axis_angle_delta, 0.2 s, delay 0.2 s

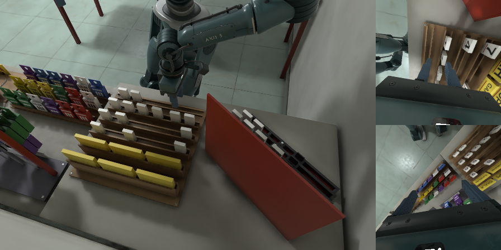R 416 26 374, 0 0 -100, 0 100 0, 110. L 280 374 117, -1 0 -100, 86 51 -1, 34. Base. Camera 548 776 695, -33 -44 -84, -76 65 -4

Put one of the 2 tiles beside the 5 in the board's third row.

right position: 0.0 0.0 0.0
left position: 5.1 -4.9 -2.2; rotation: -0.04 0.00 1.00 1.0
base: 0.0 0.0 0.0
